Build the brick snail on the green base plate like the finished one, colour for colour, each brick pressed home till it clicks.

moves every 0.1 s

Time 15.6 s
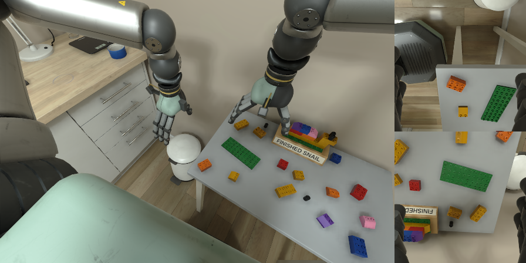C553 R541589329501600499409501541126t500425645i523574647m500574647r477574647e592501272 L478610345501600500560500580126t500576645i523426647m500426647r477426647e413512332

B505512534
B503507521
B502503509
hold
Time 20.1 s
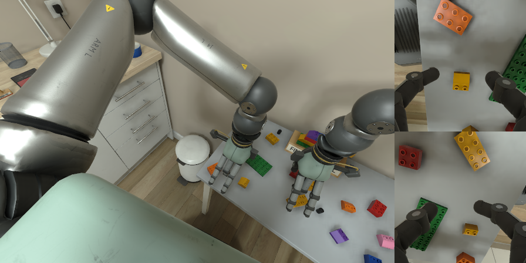C553 R575625300499600498475498403045t500464644i523601631m500527645r477601630e619513256 L529631316499600498560502580054t500539645i523400632m500467646r477400632e468520340

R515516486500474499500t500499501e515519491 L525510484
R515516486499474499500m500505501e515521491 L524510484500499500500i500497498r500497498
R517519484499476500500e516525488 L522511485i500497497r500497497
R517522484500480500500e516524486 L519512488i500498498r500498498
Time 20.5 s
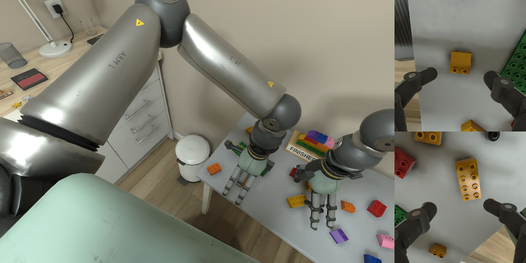C553 R582634294500600497512497401054t500463645i523603629m500535647r477603629e626522251 L539636309498600498559503581054t500537645i523398630m500466646r477398630e481524337

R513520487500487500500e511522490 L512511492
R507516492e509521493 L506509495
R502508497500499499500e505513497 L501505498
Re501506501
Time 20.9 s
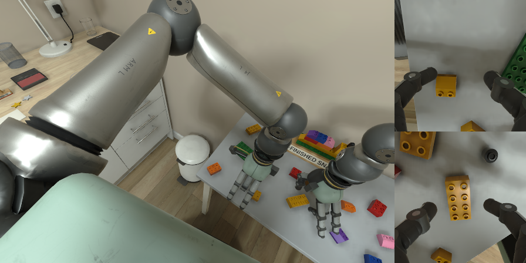C553 R585639291500600497520497402054t500463645i523603629m500535647r477603629e629530247 L542639308498600498559502581054t500537645i523397629m500466646r477397629e486528335

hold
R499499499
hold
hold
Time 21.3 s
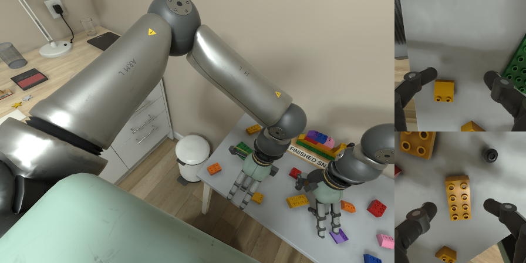C553 R586639291500600497520497402054t500463645i523603629m500535647r477603629e630530248 L542639308498600498559502581054t500537645i523397629m500466646r477397629e486528335

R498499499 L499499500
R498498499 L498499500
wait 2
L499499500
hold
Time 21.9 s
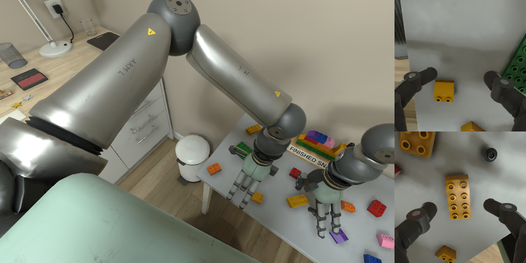C553 R585639291500600497520497402054t500463645i523603629m500535647r477603629e630530247 L542639308498600498559502581054t500537645i523397629m500466646r477397629e486528335

L501498495
L506497488
L513496479499499500500
L518496472499497500500
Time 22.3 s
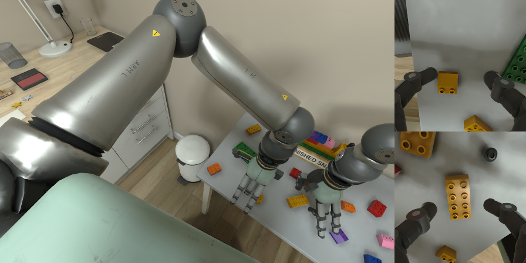C553 R586639291501600497520497402054t500463645i523603629m500535647r477603629e630530247 L546638303499600497559503581054t500537645i523397629m500466646r477397629e490528333

L516498473500497500500
L511503480
L506504489500499500500
R498499500
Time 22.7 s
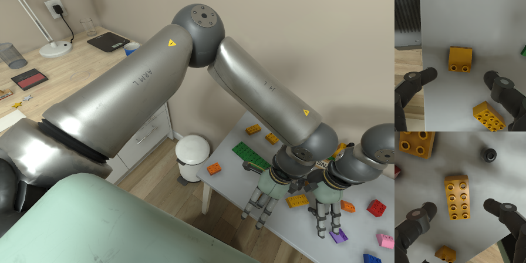C553 R585639291500600497520497402054t500463645i523603629m500535647r477603629e629530248 L551639295498600498556503583054t500537645i523397629m500466646r477397629e496530329

L499500499
hold
hold
L498505499t500497500m500503500
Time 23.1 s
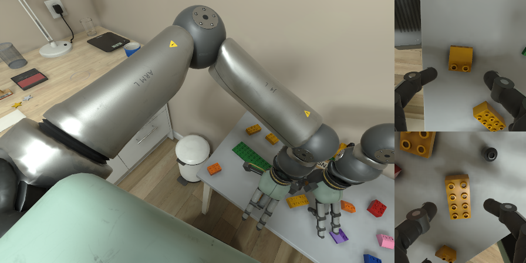C553 R585639291500600497520497402054t500463645i523603629m500535647r477603629e630530248 L551639294498600497556503583054t500537645i523397629m500466646r477397629e497531329

L498511500t500495500m500505500
L498513500t500495500
L499513500t500495500m500505500
L499511499t500495500m500505500
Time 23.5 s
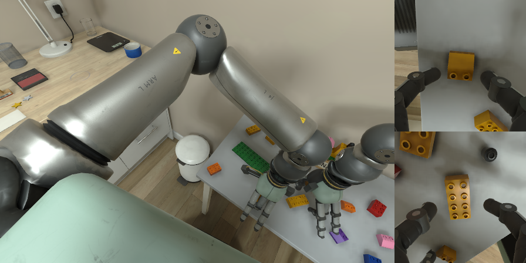C553 R585639291500600497520497402054t500463645i523603629m500535647r477603629e630530248 L551645294498600497556503583045t500532645i523397629m500470646r477397629e498534329

L499507500501500499500t500495500m500505500
L498503500t500495500m500505500
Lt500495500m500504500
Lt500495500m500504500
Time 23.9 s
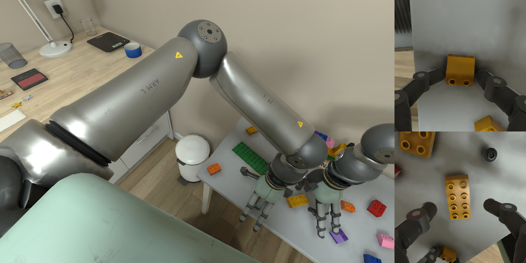C553 R585639291500600497520497402054t500463645i523603629m500535647r477603629e630530248 L551647294499600498556502583033t500527645i523397629m500476646r477397629e498536329

Lt500495500m500504500
Lt500495500m500504500
L499498500t500494498i500501501m500509497r500501501
L499488501t500482493i500505504m500527488r500505504
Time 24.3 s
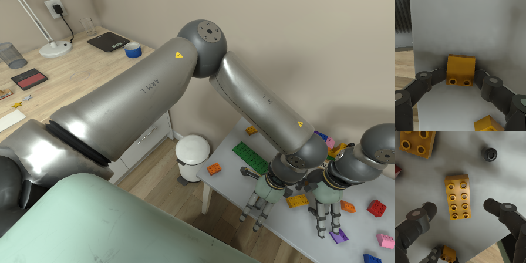C553 R585639291500600497520497402054t500463645i523603629m500535647r477603629e630530248 L551647294499600498556502583028t500524645i523397629m500478647r477397629e498536329

L498478506500501500500t500472486i500506505m500542476r500506505e493482502
L496476523500503500500t500469484i500506505m500545472r500506505
L493479540500505500500t500469484i500506505m500545472r500506505
L491488551499507500500t500470485i500506505r500506505
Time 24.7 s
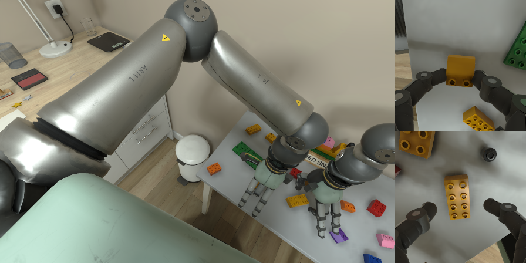C553 R585639291500600497520497402054t500463645i523603629m500535647r477603629e629530248 L549638304499600498559502580024t500521644i523404635m500479646r477404635e492528332

L491496557500509500500i500507505r500507505
L491500559500510500500i500507504r500507504
L491500558500510500500e487496506
L491502555501509499500i500505503r500505503e490499505
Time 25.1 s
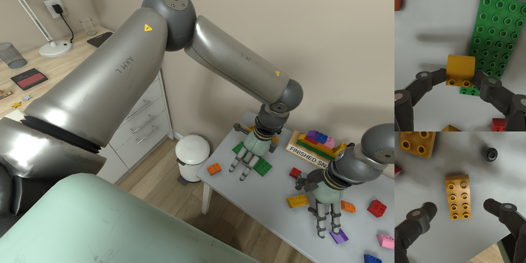C553 R585639291500600497520497402054t500463645i523603629m500535647r477603629e630530247 L546637330498600497570503571024t500521644i523413640m500479646r477413640e483525336

L492504548501507499500i500507504r500507504e494503504
L494509534500504500500e499507502
L496511519
L498510507
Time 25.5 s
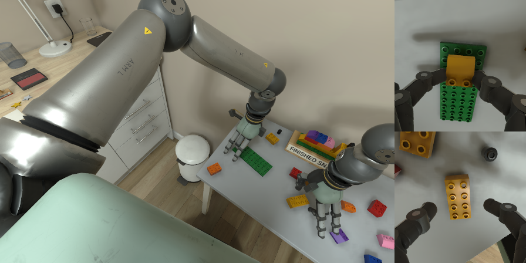C553 R585639291500600497520497402054t500463645i523603629m500535647r477603629e630530247 L544640345498600497575503566024t500521644i523418644m500479646r477418644e482527337

L499505501
L499502499
hold
hold
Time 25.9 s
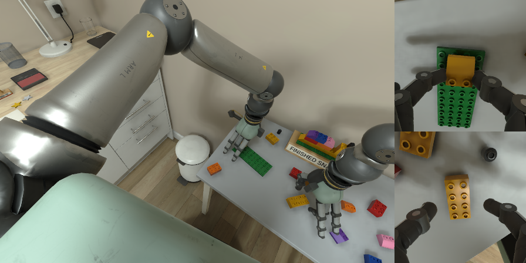C553 R585639291500600497520497402054t500463645i523603629m500535647r477603629e630530247 L543643346498600498575503566024t500521644i523419644m500479646r477419644e482528337

L498502500499500499500
L497504501498501499500
L497504501
L498503500
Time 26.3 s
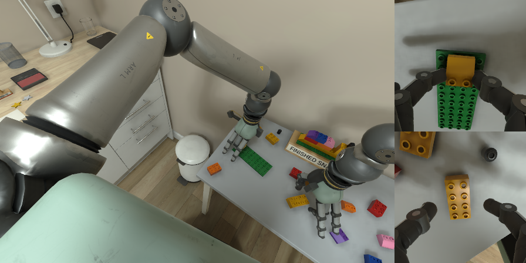C553 R585639291500600497520497402054t500463645i523603629m500535647r477603629e630530247 L543644346499600496576503565024t500521644i523419644m500479646r477419644e481530338

L499502499
L499501499
hold
L499502499
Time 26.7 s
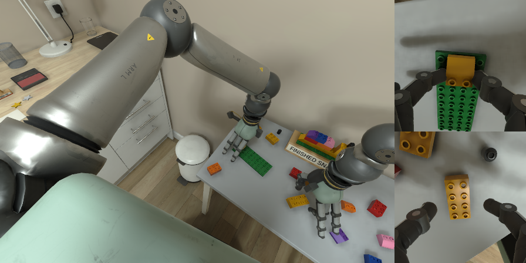C553 R585639291500600497520497402054t500463645i523603629m500535647r477603629e630530247 L543645347499600496576503565024t500521644i523419644m500479646r477419644e481530338

L499505499
L498507499
L498510499
L498511499
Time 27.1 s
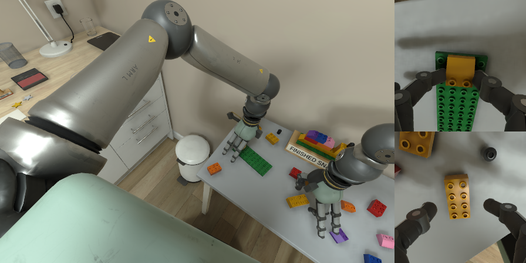C553 R586639291500600497520497402054t500463645i523603629m500535647r477603629e630530248 L543646347499600496576503565024t500521644i523419644m500479645r477419644e482531338

L498509499
L498508499
L498504499
L498499499
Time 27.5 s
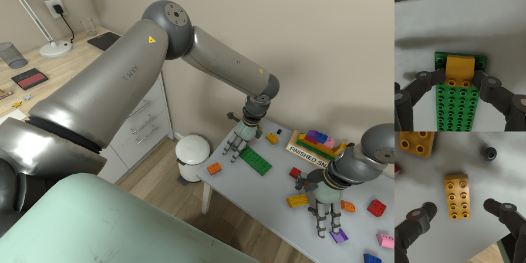C553 R586639291500600497520497402054t500463645i523603629m500535647r477603629e630530248 L543646347499600497576503565024t500521643i523419644m500479645r477419644e482531338

L498499499
L498499499
hold
hold
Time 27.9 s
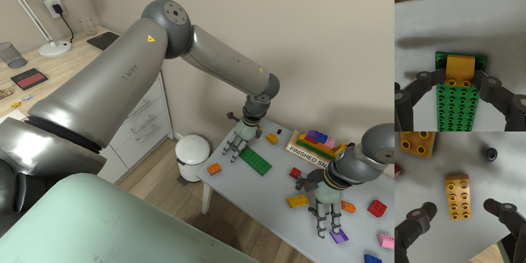C553 R585639291500600497520497402054t500463645i523603629m500535647r477603629e630530247 L543646346499600496576503565024t500521644i523419644m500479645r477419644e482531338

R496505499t500502500m500498500 Lt500477490i500501500m500536482r500501500
R494510499501500500500t500505500m500495500 L499498500t500492497m500513496
R495512500t500505500m500495500 Lt500501500i500499500m500500501r500499500
R496512500t500505500m500495500 L499498499i500499500m500499500r500499500
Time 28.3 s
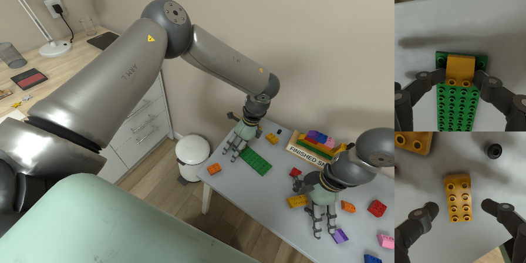C553 R584642291500600498520498402049t500465645i523603629m500532647r477603629e629532249 L543646346499600496576503565026t500522644i523420644m500478646r477420644e481531338

R497510500t500505500m500495500 L499496499
R498506499t500505500m500495500 L499493499t500500499m500500499
R499503499t500505500m500495500 L497486499t500503500m500499499
Rt500506500m500495500 L493479500t500508500i500493496m500494499r500493496
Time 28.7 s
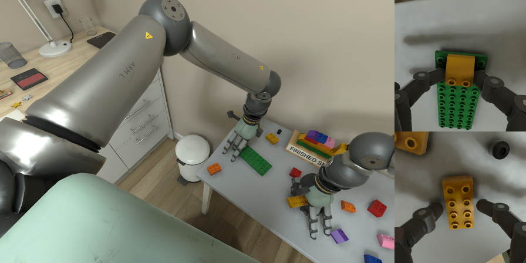C553 R583646291500600498520498402037t500471645i523603629m500526647r477603629e629535250 L543643346499600496576503565031t500524644i523419644m500476646r477419644e480529338

Rt500506500m500495500 L483473501t500513501i500488493m500489500r500488493
Rt500506500m500495500 L472470501501500500500t500511501i500484489m500490501r500484489
Rt500506500m500495500 L461471502502500500500t500507501i500486490m500494501r500486490
R498497500t500507498i500499501m500490497r500499501 L455473502502500499500e457476504
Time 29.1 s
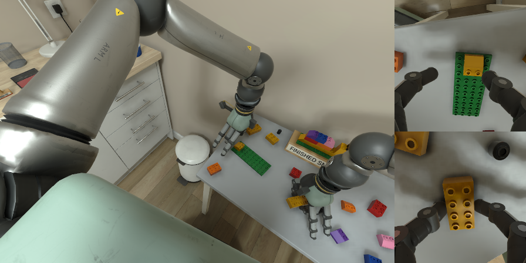C553 R583646291500600498520498402029t500476646i523603629m500523647r477603629e629535250 L532630347499600498576502565052t500535645i523404635m500466646r477404635e468519340

R497487501t500518493i500495504m500471487r500495504 L456477502i500494495r500494495e458478501
R495478505500501499500t500529486i500494505m500456474r500494505 L461483502501500500500
R487476517500508499500t500531484i500494505m500454471r500494505 L471492501
R478480530500517500500t500532483i500494505m500453470r500494505e482490528 L482499501i500498498r500498498
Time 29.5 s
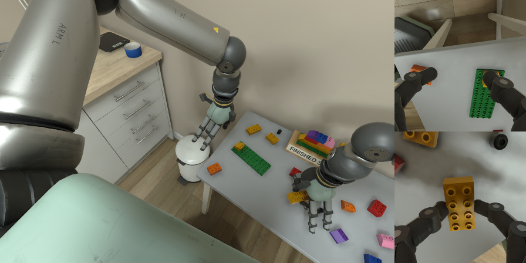C553 R582640293501600498518498402025t500478645i523598633m500521646r477598633e628531252 L517623348500600500576500565053t500536645i523399631m500466647r477399631e451512340

R473489537500524500500i500494505r500494505e476495536 L491502501
R472496539500529500500t500531484i500493505r500493505 L497501500500500500500
R472500538500530500500i500493505r500493505
R472500538500531500500
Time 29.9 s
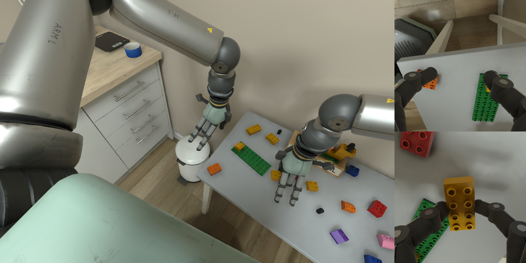C553 R569636311500600497474497404025t500479644i523590639m500521646r477590639e617531267 L514624348500600500576500565053t500536645i523399631m500466647r477399631e450512340

R472500536500531500500
R472500537501530500500 L500499499
R473502537501528500500i500501499r500501499
R476504534501524500500
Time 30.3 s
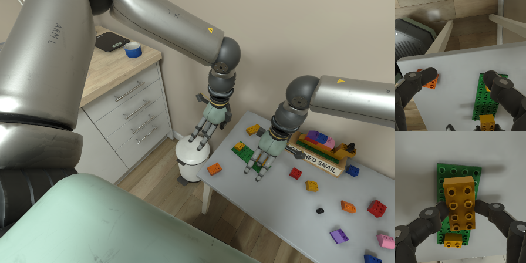C553 R557637328499600497434497425025t500479644i523588641m500521646r477588641e604536280 L514624348500600500576500565053t500536645i523399631m500466647r477399631e450512340

R482508525501515500500i500500499r500500499
R489511514501506500500i500497502r500497502
R495510505i500495503r500495503e491505506
R499506501
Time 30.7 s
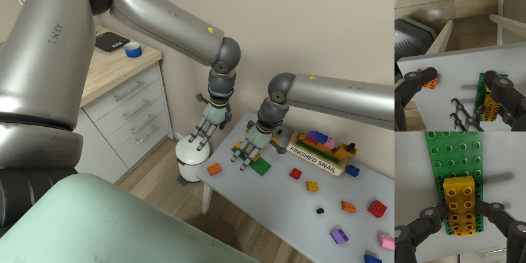C553 R551642336499600498424498435025t500479644i523586642m500521646r477586642e596540286 L514624348500600500576500565053t500536645i523399631m500466647r477399631e450512340

R501502499
hold
hold
hold
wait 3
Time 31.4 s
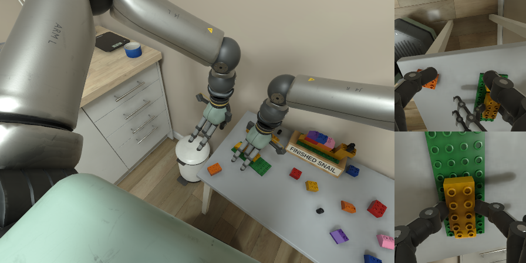C553 R551642336499600498424498435025t500479644i523583643m500521646r477583643e596540286 L514624348500600500576500565053t500536645i523399631m500466647r477399631e450512340

R501499498
hold
hold
hold
R496502503499499501500
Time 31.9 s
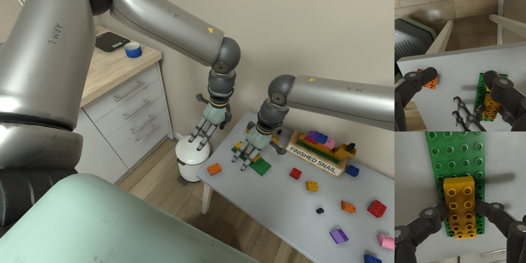C553 R552642336499600498424498435025t500479644i523583643m500521646r477583643e597540286 L514624348500600500576500565053t500536645i523399631m500466647r477399631e450512340

R493504505499498502500
R494504503499498502500
R497502501
R499501500
